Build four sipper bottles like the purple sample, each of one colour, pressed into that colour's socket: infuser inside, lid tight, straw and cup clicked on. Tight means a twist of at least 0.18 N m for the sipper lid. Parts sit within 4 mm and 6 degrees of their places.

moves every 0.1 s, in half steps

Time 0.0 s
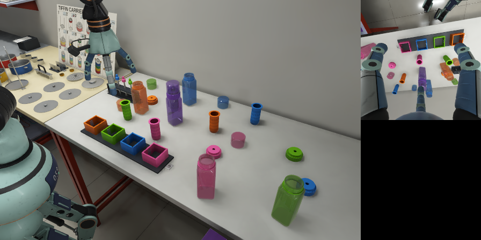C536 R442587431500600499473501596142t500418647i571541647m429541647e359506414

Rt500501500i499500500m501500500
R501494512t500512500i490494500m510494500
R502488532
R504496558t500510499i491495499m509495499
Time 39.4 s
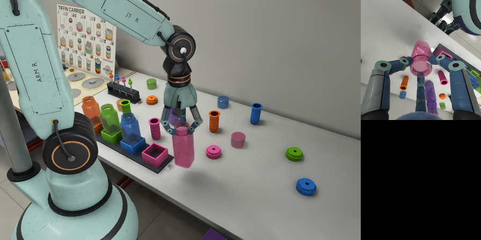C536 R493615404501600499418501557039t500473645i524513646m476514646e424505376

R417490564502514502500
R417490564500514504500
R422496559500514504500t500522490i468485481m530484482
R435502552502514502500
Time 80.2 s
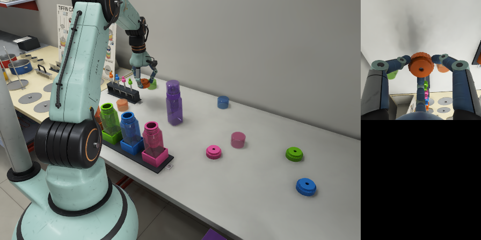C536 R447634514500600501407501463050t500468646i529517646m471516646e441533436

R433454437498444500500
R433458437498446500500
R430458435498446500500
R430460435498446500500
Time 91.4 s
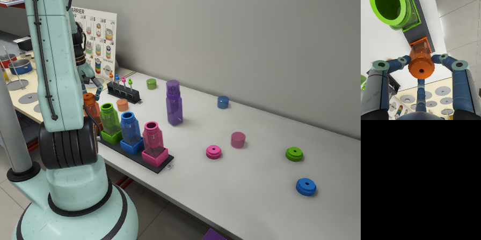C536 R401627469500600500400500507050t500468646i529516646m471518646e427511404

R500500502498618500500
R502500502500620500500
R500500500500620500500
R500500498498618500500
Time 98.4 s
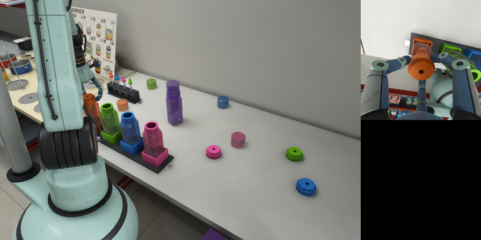C536 R400628469499600501560501420049t500469645i531513645m474519645e427512406

R500522500498496498500
R500522500498492498500
hold
R502522502500498500500
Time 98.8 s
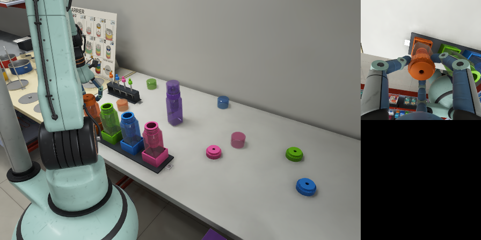C536 R400629469500600501562500422049t500469645i531514645m474519645e427512406

hold
hold
Rt500512496i482492494m515488494
Rt500504499i494497499m506496499
Rt500499500i501500500m499500500
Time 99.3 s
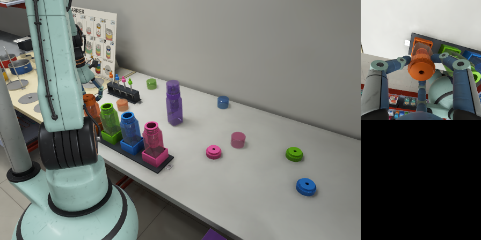C536 R400629469500600501563501422050t500468645i531514644m473520645e427512406

Rt500497501i502501501m498501501
Rt500495500i504503500m496502500
R500504500t500487501i509508501m490504501
Rt500489501i507507501m490503501
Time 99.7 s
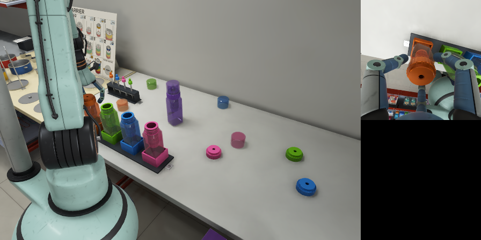C536 R400631470500600500563500422066t500459646i537519645m466522646e426513407

Ri505506501
hold
hold
R500494500t500499500
R500466500
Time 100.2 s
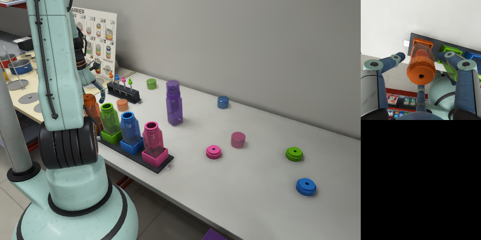C536 R400631470500600500563500422075t500455646i540522646m461524646e426513407

R502436498
R517426490
R538434482498496500500
R567454470498482500500
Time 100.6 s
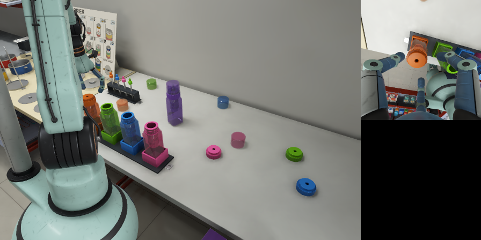C536 R404616468500600501564500423076t500454646i540523646m461524646e430509397

R590476460500466500500
R602490456500458500500
R604496456500456498500
R604500458500456498500
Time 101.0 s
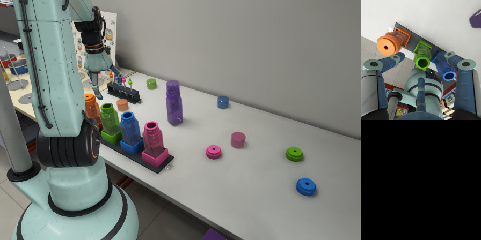C536 R426613459499600501583501444076t500454646i540523646m461523646e435506384

R602504462500456498500
R605506464500456498500
R607508464500456496500
R605508464500458496500
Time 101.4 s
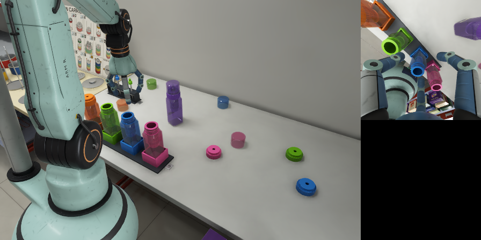C536 R448614451499600501597501474076t500454646i540523646m461523646e434506378

R607510464500456498500
R607510466500456498500
R607512468500456496500
R607512470500458496500
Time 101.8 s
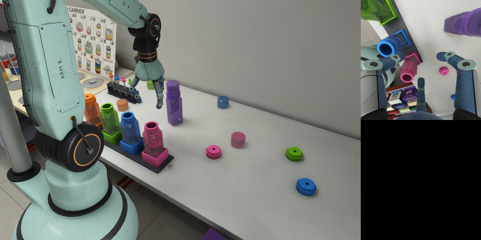C536 R471616444499600501600501507076t500454646i540523646m461523646e434506380

R609514470500456496500
R612514471500456496500
R610514472498456496500
R610516472498456496500
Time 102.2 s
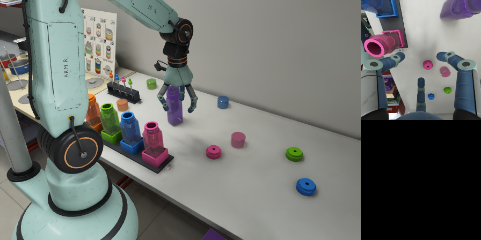C536 R495618438499600500592501538076t500454646i540523646m461523646e442508388

R610516474500456498500
R610516474500458498500
R610518474500456496500
R610518476500456496500
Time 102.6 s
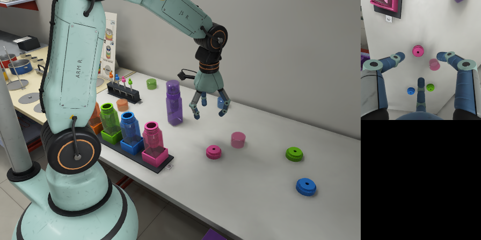C536 R519622432499600500575500566076t500454646i540523646m461523646e456513393

R608518478500458498500
R612522477500456498500
R610524480500456498500
R610524480500456498500
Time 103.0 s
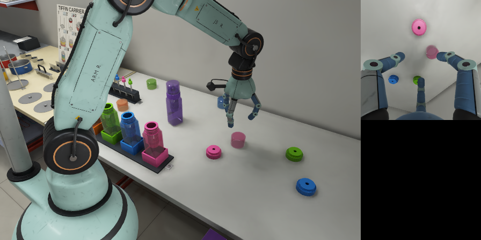C536 R542626428499600500549500587076t500454646i540523646m461523646e473521397

R609524482500458496500
R609528484500458496500
R609532484500456498500
R607538484500456498500
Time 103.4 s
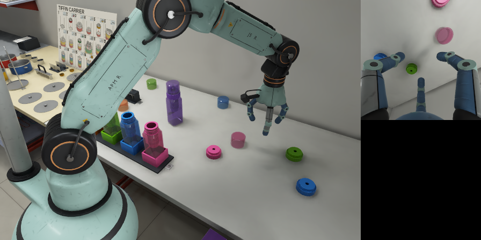C536 R566631424499600500519500598076t500454646i540523646m461523646e490535398

R605542486500456498500
R602552491500456498500
R594562492502456496500
R566570495502458496500
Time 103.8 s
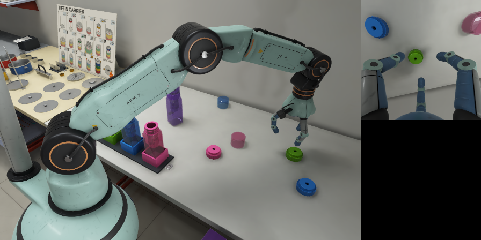C536 R587642422499600500486500599076t500454646i540523646m461523646e507557397

R538568498500460498500
R518544500500474498500
hold
R502502502
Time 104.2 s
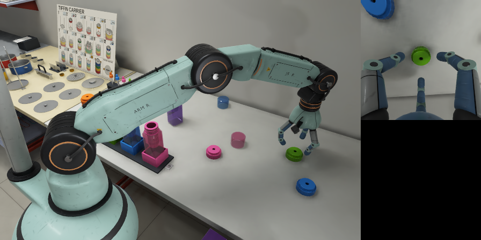C536 R592651421500600500467500594076t500454646i540523646m461523646e511567397

hold
hold
R500524502
R500548502
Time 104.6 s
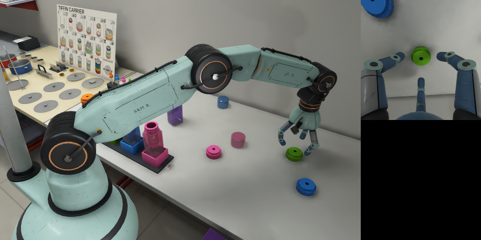C536 R592653422500600500467500595076t500454646i540523646m461523646e512568397

R502556502
R502548500
R500528500
hold
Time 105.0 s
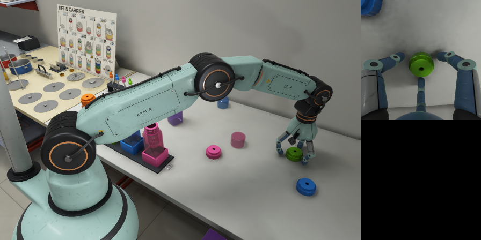C536 R593663422500600500467500595076t500454646i540523646m461523646e513573398

hold
R500500500
Rt500506500i495497500m504497500
Rt500512500i490494500m510494500
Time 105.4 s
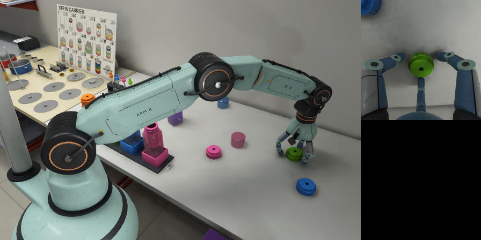C536 R593663422500600500467500595071t500457646i538521646m462522646e513573398

Rt500512500i490495500m510494500
Rt500512500i490495500m510494500
Rt500501500i498499500m501499500
Rt500505498i493496498m506496498
Rt500510496i487492495m513492495
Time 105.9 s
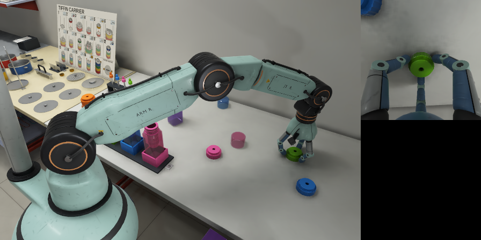C536 R593663422500600500467500595053t500466646i530517646m470518646e513573398

Rt500513496i484491494m516491494
R498496500500498500500i485491495
R486476504500482500500
R469454508500464500500
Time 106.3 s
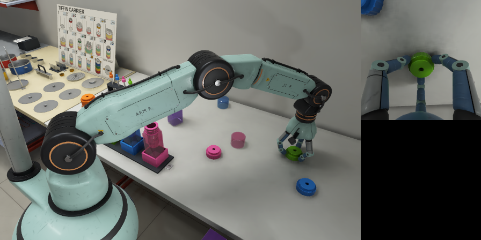C536 R592661422500600500462500592050t500468646i529517646m471517646e512570398

R439446513500456500500
R411448518500454500500
R400452519500454500500
R398456520498456500500
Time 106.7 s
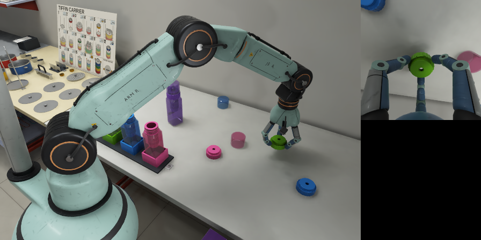C536 R575650425501600501433500574050t500468646i529517646m471517646e500548400

R398460520498456502500
R396462522498454502500
R396464522500454502500
R398466522500456502500
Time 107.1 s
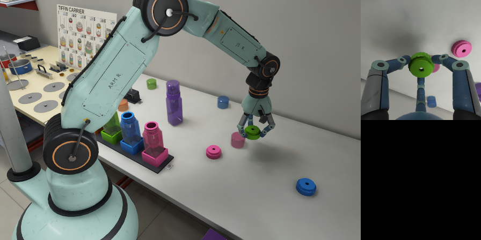C536 R552641430501600500412501547050t500468646i529517646m471517646e484531401

R396466522498456502500
R396464522498454502500
R396466522500454502500
R398468520500456502500
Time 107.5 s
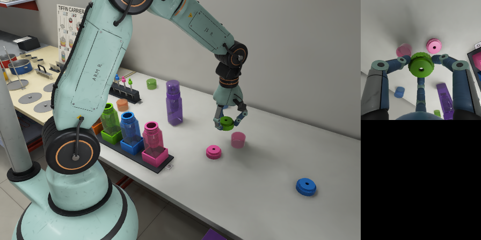C536 R529634434501600500401501515050t500468646i529517646m471517646e467519399

R398468520498456502500
R396466522498454502500
R396468524500454502500i486490495m515492495
R398468524500456502500
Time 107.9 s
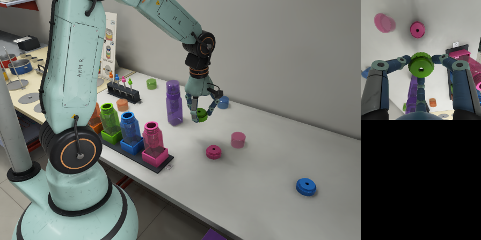C536 R506626438501600500402501481050t500468646i529517646m471517646e451511394

R396468522500456502500
R396468522500456502500
R396470524500454502500
R396470524500454502500
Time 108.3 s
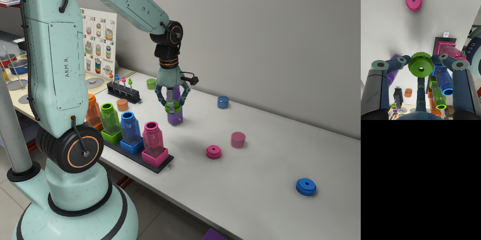C536 R483620442502600500414501449050t500467646i529516646m472517646e438507385

R396470524498456504500
R394472522498454504500
R394474524500454502500
R394474524500456502500
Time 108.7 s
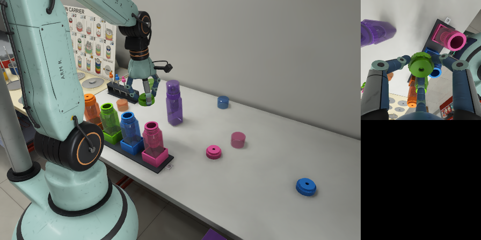C536 R460614447501600500437501423050t500467646i530516646m472517646e433506377

R394476524500456504500
R392480524500454504500
R392486524500454502500
R398494525500456502500
